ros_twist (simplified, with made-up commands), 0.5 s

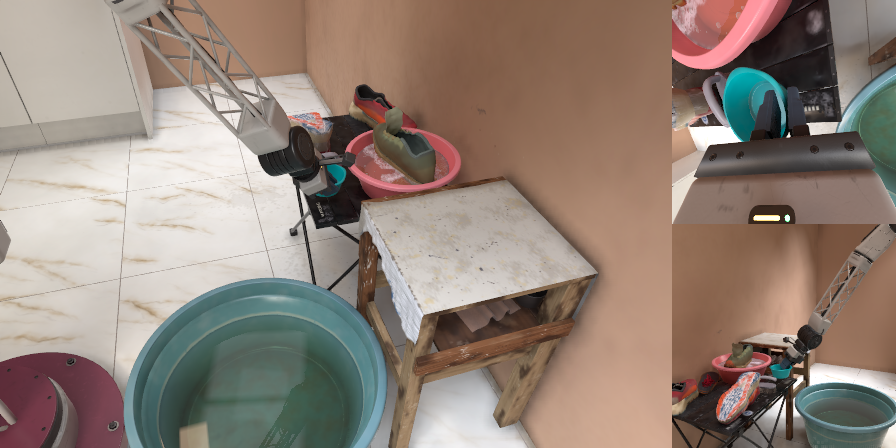R 471 752 75, 21 59 -78, 59 -71 -38, 13. Camera 927 -59 746, -36 67 -65, 88 48 1

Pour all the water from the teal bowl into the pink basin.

twist: {linear: {x: 0.019, y: 0.001, z: 0.149}, angular: {x: -0.04, y: -0.03, z: -0.02}}
gripper: {position: 0.009}
